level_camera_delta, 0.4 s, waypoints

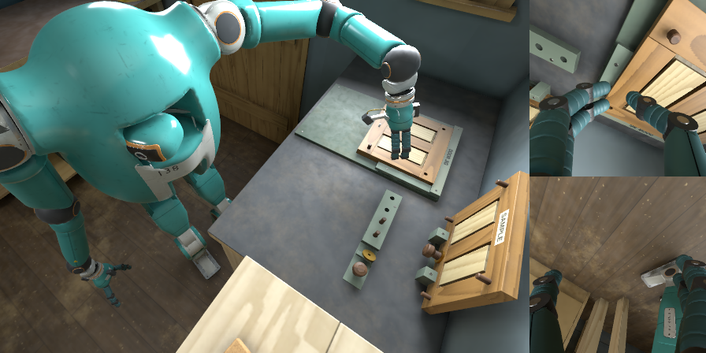R -606 1104 200, 20 97 -13, -13 16 98, 126, tips 0 -75 146, 12 74 147, -12 74 147. L 354 525 432, 30 92 -24, 19 19 96, 18, tips 0 18 146, 12 -16 146, -12 -17 147. Base. Camera 1461, -1 83 55, 100 1 0

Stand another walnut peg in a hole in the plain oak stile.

R500500500 L449514352484520503501t500499500i500500500m500500500 B500500500
